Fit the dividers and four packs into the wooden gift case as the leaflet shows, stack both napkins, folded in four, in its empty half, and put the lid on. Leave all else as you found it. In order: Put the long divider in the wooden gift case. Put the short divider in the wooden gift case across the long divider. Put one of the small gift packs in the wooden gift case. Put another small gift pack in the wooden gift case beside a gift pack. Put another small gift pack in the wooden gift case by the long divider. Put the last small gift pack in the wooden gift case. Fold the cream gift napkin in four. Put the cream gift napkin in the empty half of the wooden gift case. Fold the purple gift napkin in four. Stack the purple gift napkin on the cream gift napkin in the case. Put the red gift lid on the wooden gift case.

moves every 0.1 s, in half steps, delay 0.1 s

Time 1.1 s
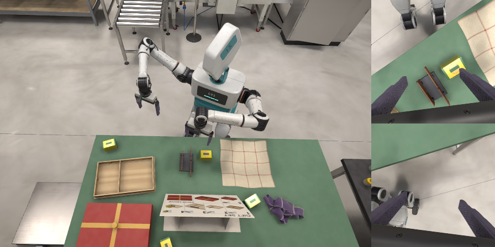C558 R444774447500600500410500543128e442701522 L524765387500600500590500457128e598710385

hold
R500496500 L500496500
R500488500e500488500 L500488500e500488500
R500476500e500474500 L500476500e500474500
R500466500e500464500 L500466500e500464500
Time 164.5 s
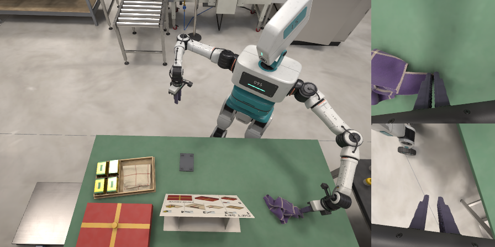C558 R492764459500600500447500415022e500701533 L676803293486599498599514510006e708713362

L488504498498502514500
L492502498498502512500
L490504498498502508500
L492504498
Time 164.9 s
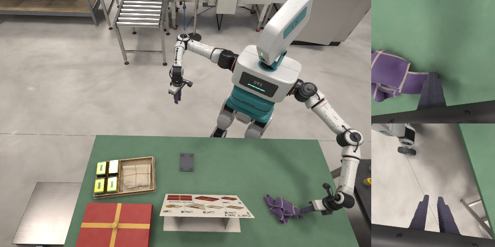C558 R492764459500600500447500415022e500701533 L675803293478597497597522508000e710714363

hold
hold
L492504498500500496500
L492504498502498486500
L494504500502496478500
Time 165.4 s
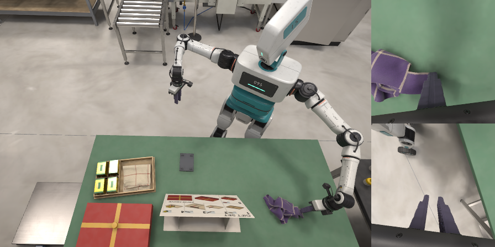C558 R492764459500600500447500415022e500701533 L674803293479598497597521508000e709714363

L496502500502496476500
L498502500504496476500
L500504500504496478500
L500504500502496482500
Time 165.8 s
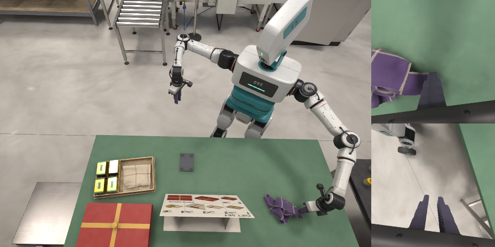C558 R492764459500600500447500415022e500701533 L674803293497600500599503511000e703713359

hold
L504504500
L512504500
L522504502
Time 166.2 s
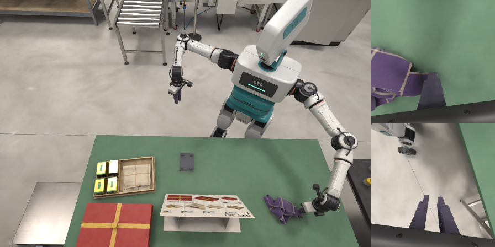C558 R492764459500600500447500415022e500701533 L674803293504600501599496513000e700713358

L532504505
L536502505
L538502505
L534502505
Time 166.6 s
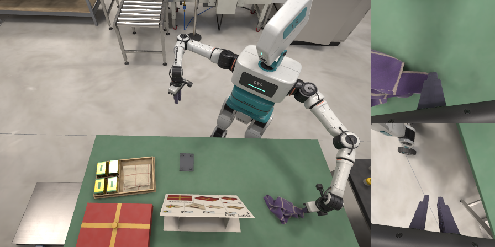C558 R492764459500600500447500415022e500701533 L679803293504600501599496513000e703713359

L528502505
L520502502
hold
hold
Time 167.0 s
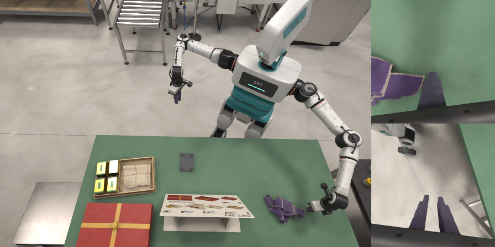C558 R492764459500600500447500415022e500701533 L685803294504600501599495513000e706713361

hold
hold
L500486500500500504500
L498470500498500508526
L490460498
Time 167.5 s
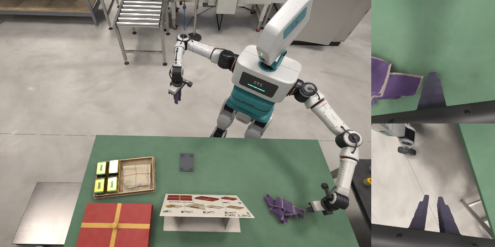C558 R492764459500600500447500415022e500701533 L685802294503600501599497513000e707712361

L484458498500500504540
L484466498500500502540
L488476500500500500528
L492488500
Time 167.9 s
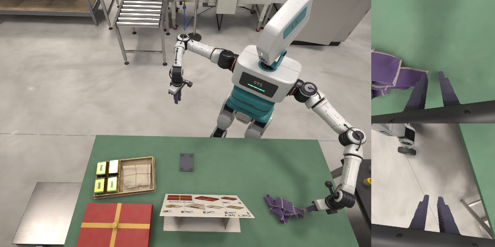C558 R492764459500600500447500415022e500701533 L682794294500600500599500513038e709709362

L496496500
hold
hold
L494506500500490500496
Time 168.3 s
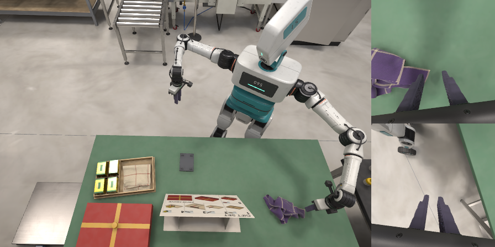C558 R492764459500600500447500415022e500701533 L681792294500600500599500513044e709709362

L486510500500478500492
L480514500502472500500
L480514500500468500490
L482514500500470500500
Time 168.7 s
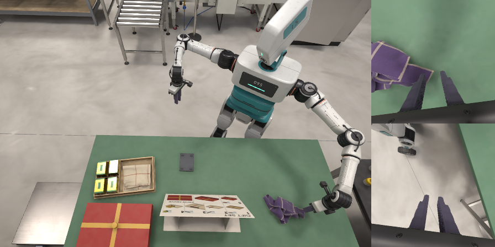C558 R492764459500600500447500415022e500701533 L678795294500600500596500529034e707710361

L486510500500478500500
L492506500500488500500
hold
hold
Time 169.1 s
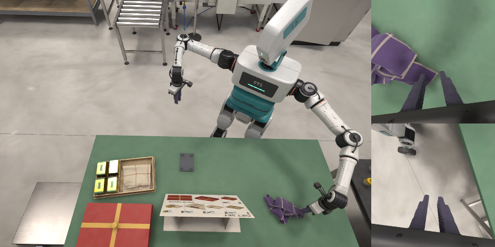C558 R492764459500600500447500415022e500701533 L676796294500600500590500543034e705711360

hold
L500512500
L500526500
L500526500
L500520500
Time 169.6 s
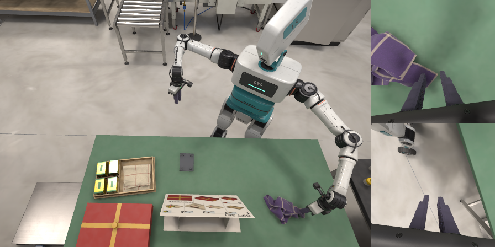C558 R492764459500600500447500415022e500701533 L676799294500600500590500543034e705712360

L500518500
L500514500
L500508500
hold
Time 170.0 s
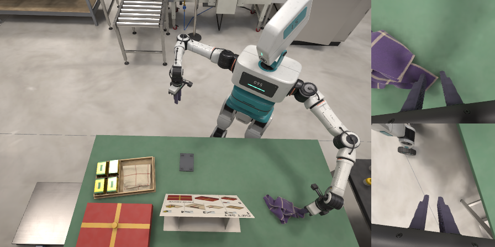C558 R492764459500600500447500415022e500701533 L676803294500600500591500543034e704714360

L500504500500500500500
hold
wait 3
L500506500500502500500
L500506500500502500494
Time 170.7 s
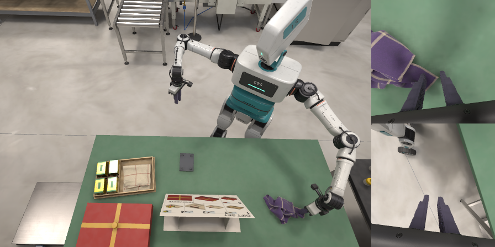C558 R492764459500600500447500415022e500701533 L676803294500600500590500543034e704714360

hold
L500506502500502498488
L498506500
L498506500502502498488
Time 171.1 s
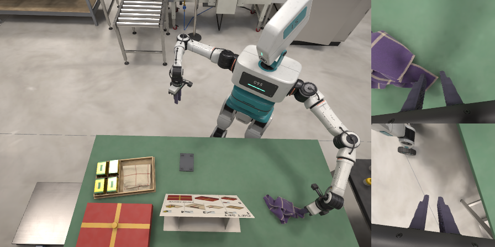C558 R492764459500600500447500415022e500701533 L675803294499600499591501541029e704714360

L498506498
L496506498500502500494
L494506498
L496506498500502498497
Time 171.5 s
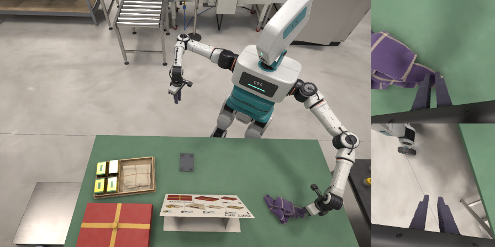C558 R492764459500600500447500415022e500701533 L674803293499600500592501540011e703714359

L494508498
L494508498500502498495
L492508496
L494508498
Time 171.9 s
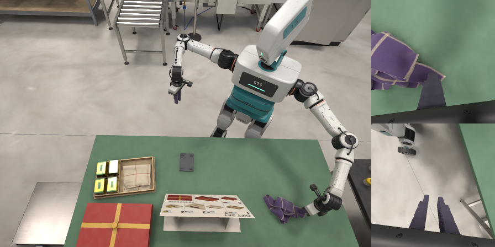C558 R492764459500600500447500415022e500701533 L673803293500600500592500539000e702714359

L492508496
L492508496500502500500
L492508498
hold
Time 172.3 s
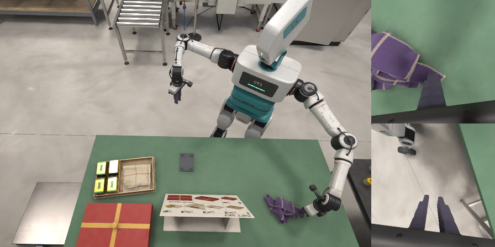C558 R492764459500600500447500415022e500701533 L673803292500600500592500538000e700714358

hold
L496508500498498508500
L496508500494496516500
L498508500492496518500
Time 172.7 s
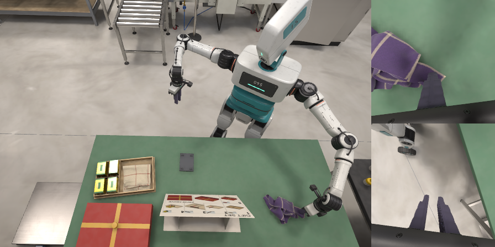C558 R492764459500600500447500415022e500701533 L672803292497600499592504539000e701714359

L498508500492496518500
L498510500492496520500
L500510502494496518500
L512512508496498512500
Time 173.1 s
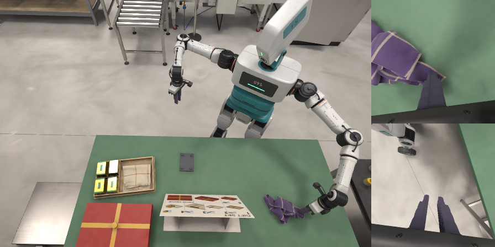C558 R492764459500600500447500415022e500701533 L672803292483598492589519541000e709714363

L526512517
L539514525
L545514527502500500500
L547514527
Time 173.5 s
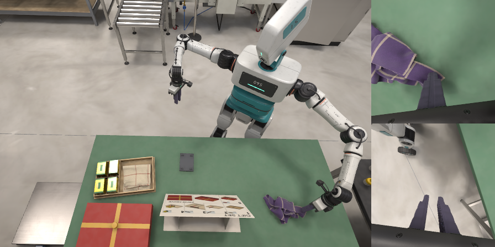C558 R492764459500600500447500415022e500701533 L676803294478597489588524541000e715712367

L547512527
L540498521
L528484517504500494526
L510466506508500484500
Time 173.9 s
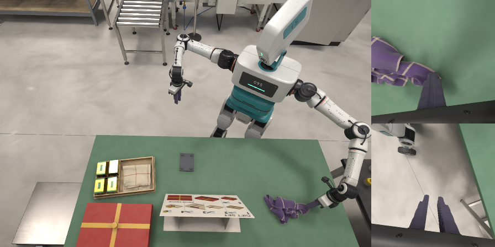C558 R492764459500600500447500415022e500701533 L684802299479597490588523542000e721710372

L502458500513500474540
L496464498513500474540
L498474498510500478540
L500486500506500486528
